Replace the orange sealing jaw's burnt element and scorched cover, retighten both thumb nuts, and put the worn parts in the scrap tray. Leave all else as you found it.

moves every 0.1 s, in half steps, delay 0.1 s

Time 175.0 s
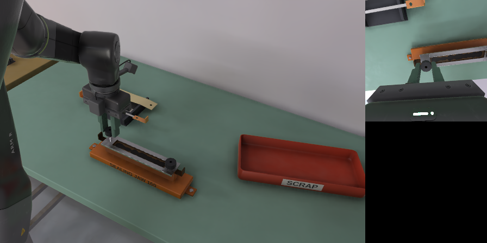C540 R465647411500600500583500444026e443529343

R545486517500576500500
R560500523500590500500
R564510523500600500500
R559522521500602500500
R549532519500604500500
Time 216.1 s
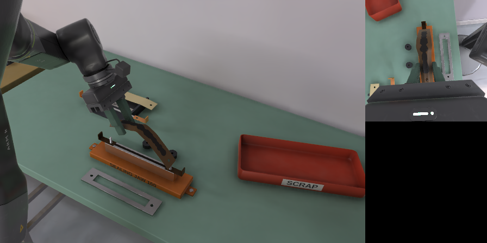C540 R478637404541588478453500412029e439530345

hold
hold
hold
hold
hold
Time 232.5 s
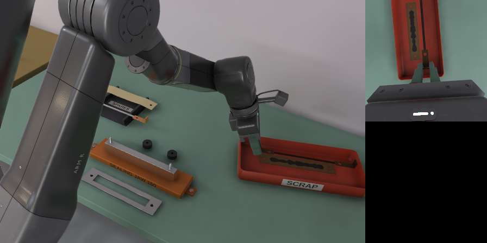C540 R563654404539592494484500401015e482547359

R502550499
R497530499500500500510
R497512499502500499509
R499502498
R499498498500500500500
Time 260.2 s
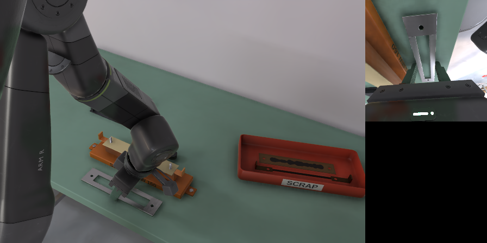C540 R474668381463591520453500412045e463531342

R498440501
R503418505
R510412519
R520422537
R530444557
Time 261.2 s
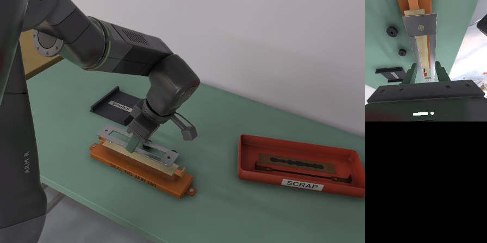C540 R483644398463591519453500412045e458528336

R499516503
hold
hold
hold
R501504497
R500510496
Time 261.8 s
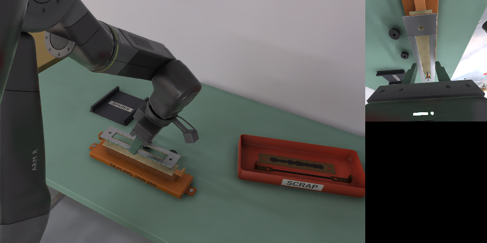C540 R484648400463591520453500412045e460530339

R499512498
R497514499
R497516499
R499516498
R499514498
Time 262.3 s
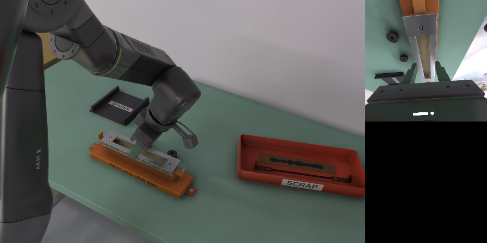C540 R484651400463591520453500412045e461531342

R499512498
R499506498
hold
hold
R499502498500500500512
hold
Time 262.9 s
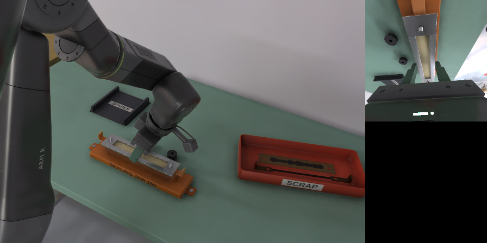C540 R484654400463591520453500412045e462532344

hold
R497500499
R497490499
R497476499
R501464506498502496485
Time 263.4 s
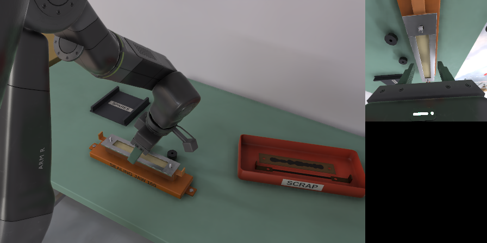C540 R484654400463591520453500412057e462532343

R503456519493506490500
R504462534487510484500
R506480545483514477500
R510498553481516472500
R509510556481516472500
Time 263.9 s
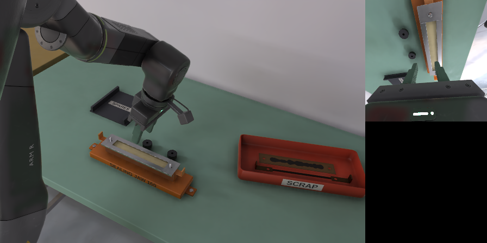C540 R486645408478597512445498416042e456530342

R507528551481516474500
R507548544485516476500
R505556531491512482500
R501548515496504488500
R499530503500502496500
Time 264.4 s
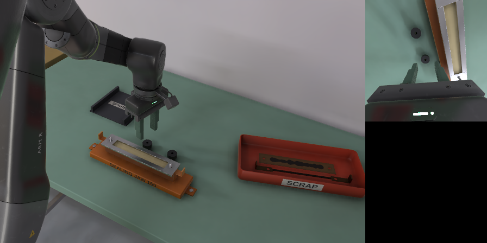C540 R488656420499600500435499424042e454536357

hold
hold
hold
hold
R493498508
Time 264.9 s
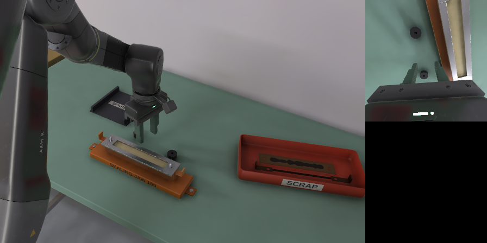C540 R488659420500600500434500425042e454538360

R485498519500498500500
R474500532
R468500542
R472500537
R481498524
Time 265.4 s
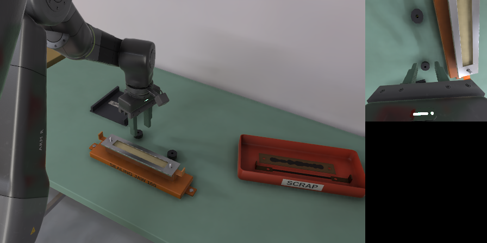C540 R482659428500600500435500424042e452540364

R490498510
hold
hold
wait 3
R500498496
hold
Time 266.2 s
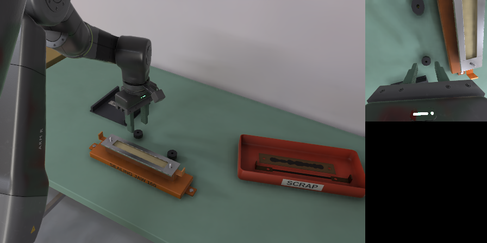C540 R480659431500600500435500424042e451541366

hold
hold
R499514498
R499528498
R499534498
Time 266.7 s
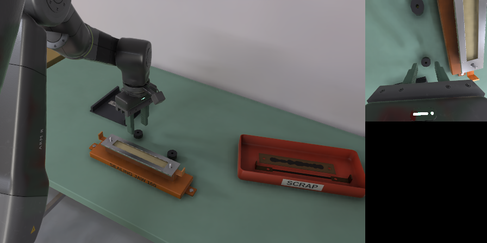C540 R480661430500600500435500424042e451541366

R499532498
R499520498
hold
hold
R501498497500500500474
hold
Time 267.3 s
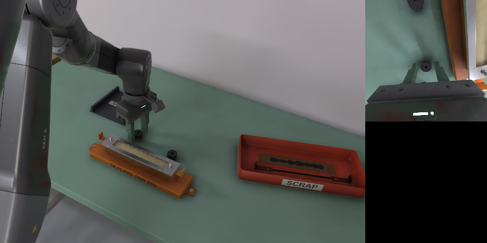C540 R480667431500600500435500424042e452544370

R499498498
hold
hold
hold
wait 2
R499480498500484500500
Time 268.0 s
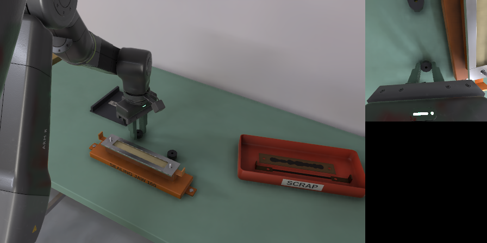C540 R481667431500600500435500424026e452544370

R498460496500464500500
R496434493502438499500
R492418489500416500500
R482420475500404500500
R471436463500400500500
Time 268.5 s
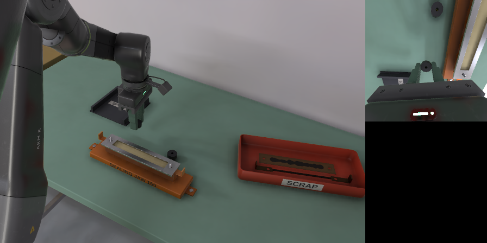C540 R480654429500600500474500404026e450539362

R459454449500400500500
R451470438500402500500
R449490434500408500500
R453504441500418500500
R470518461498436501500
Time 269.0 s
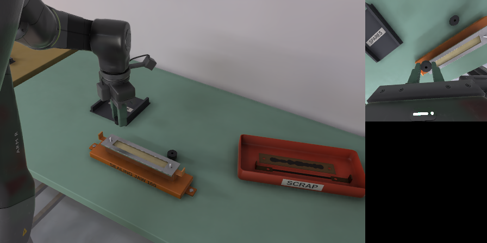C540 R469643416500600501561500421026e444530345

R485524481498456501500
R494520494500476500500
hold
hold
hold
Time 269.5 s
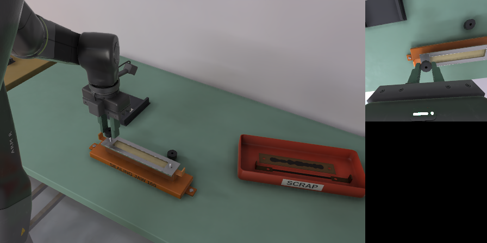C540 R465648410500600500585500447026e443529343

hold
R500502500500492500500
R500506500500480500500
R500512500500470500500
R499514498500466500500
R499514498500474500500
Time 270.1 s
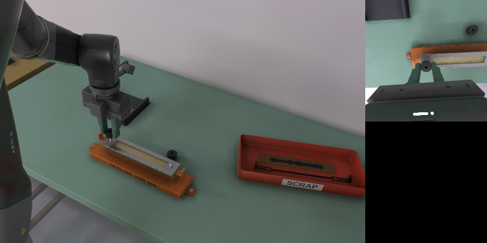C540 R465649411500600500591500459026e443529345

R499512498500488500500
hold
hold
R499502498500546500500
R499502498500592500500
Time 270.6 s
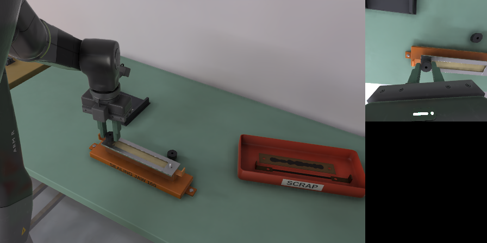C540 R465652410500600500595500470026e443530346

R501502497500610500500
R501502497500612500500
R499502498500612500500
R499502498500612500500
R499502498500614500500
